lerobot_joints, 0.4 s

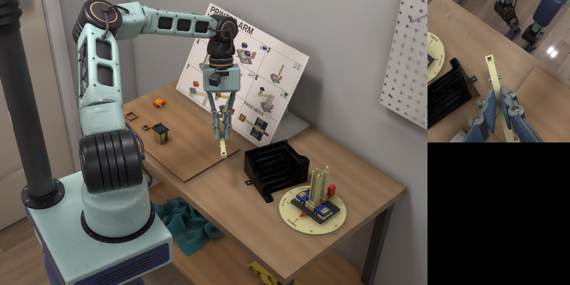R joints -75 73 -66 84 51 79 -59, 438 266 134, -16 -31 -94, -89 46 0, 11. Torso joints 424. Base. Camera -258 -858 1211, 39 66 -64, 86 -51 0
{"j1.pos": -74.9, "j2.pos": 73.3, "j3.pos": -66.1, "j4.pos": 83.9, "j5.pos": 51.2, "j6.pos": 79.0, "j7.pos": -59.1, "grip.pos": 8, "t1.pos": 424.3, "forward.pos": 0.0, "left.pos": 0.0, "turn_left.pos": 0.0}

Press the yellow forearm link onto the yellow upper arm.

{"j1.pos": -77.0, "j2.pos": 69.7, "j3.pos": -65.9, "j4.pos": 91.2, "j5.pos": 47.1, "j6.pos": 70.2, "j7.pos": -76.9, "grip.pos": 0, "t1.pos": 424.1, "forward.pos": 0.0, "left.pos": 0.1, "turn_left.pos": 0.0}
